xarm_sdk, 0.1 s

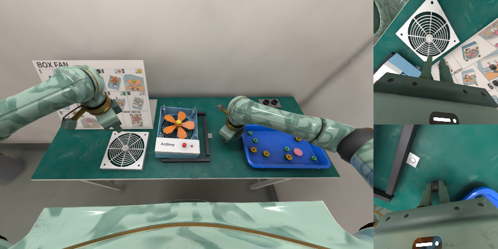R 414 -185 18, 0 0 -100, 70 -72 0, 15. L 410 248 143, 4 4 -100, 80 60 6, 18. Base. Camera 153 -1 564, 53 -1 -85, -2 -100 0
right.set_servo_cartesian([414.3, -184.5, 18.2, -180.0, -0.2, 44.1])
right.set_gripper_position(118)
left.set_servo_cartesian([409.9, 248.3, 143.3, 176.8, -0.4, 126.6])
left.set_gripper_position(142)
base.move(0.0, 0.0, 0.0)

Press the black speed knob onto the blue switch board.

right.set_servo_cartesian([414.6, -184.9, 17.3, -180.0, -0.3, 44.2])
right.set_gripper_position(0)
left.set_servo_cartesian([427.5, 194.8, 144.4, 174.5, -0.1, 148.9])
base.move(-0.1, 0.0, 0.0)
